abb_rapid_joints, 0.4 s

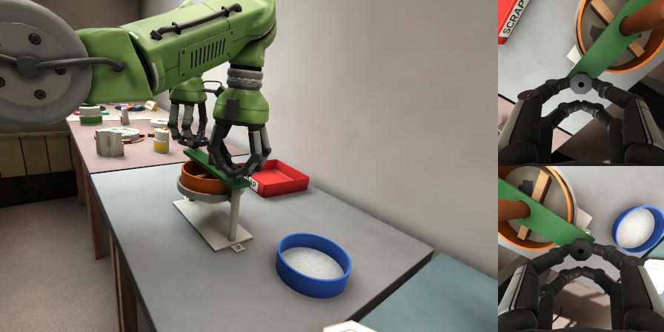R joints -14 -37 89 61 118 149 -174, 421 -117 174, 0 -1 -100, 59 -81 0, 25, tips 19 -20 146, 18 21 146, -18 7 141, -18 -5 141. L joints -16 -32 79 71 108 161 165, 416 103 175, 0 0 -100, -76 -65 0, 25, tips 18 20 146, 18 -21 146, -18 -5 142, -18 6 142. Torso joints 813. Base. Camera 161 -502 355, 56 75 -34, 82 -56 11
T_ROB_R: MoveAbsJ [-13.6,-36.7,88.6,61.4,118.4,149.3,-173.7], vmax, fine, tool0;
T_ROB_R: g_MoveTo 24.6;
T_ROB_R: Set_thumb [18.6,-19.9,146.3];
T_ROB_R: Set_index [18.4,20.7,146.0];
T_ROB_R: Set_middle [-18.4,6.6,141.5];
T_ROB_R: Set_ring [-18.4,-4.8,141.2];
T_ROB_L: MoveAbsJ [-15.9,-31.7,78.8,70.6,108.3,161.2,164.9], vmax, fine, tool0;
T_ROB_L: g_MoveTo 24.7;
T_ROB_L: Set_thumb [18.3,20.1,146.1];
T_ROB_L: Set_index [18.4,-20.6,146.0];
T_ROB_L: Set_middle [-18.4,-5.4,141.8];
T_ROB_L: Set_ring [-18.4,5.8,141.6];
Set_torso [812.6];
Set_base [0.0,0.0,0.0];

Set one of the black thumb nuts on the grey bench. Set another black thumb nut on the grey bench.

T_ROB_R: MoveAbsJ [-14.2,-41.4,93.3,62.1,117.1,150.9,-172.6], vmax, fine, tool0;
T_ROB_R: g_MoveTo 10.1;
T_ROB_R: Set_thumb [18.6,-5.5,140.8];
T_ROB_R: Set_index [17.4,-1.8,137.5];
T_ROB_R: Set_middle [-18.4,0.1,139.1];
T_ROB_R: Set_ring [-18.4,0.2,138.8];
T_ROB_L: MoveAbsJ [-13.9,-33.1,83.9,66.9,108.1,161.4,158.5], vmax, fine, tool0;
T_ROB_L: g_MoveTo 9.7;
T_ROB_L: Set_thumb [18.3,4.1,140.1];
T_ROB_L: Set_index [18.4,0.9,138.0];
T_ROB_L: Set_middle [-18.4,1.0,138.8];
T_ROB_L: Set_ring [-18.4,-0.6,138.6];
Set_base [0.2,-0.1,0.0];
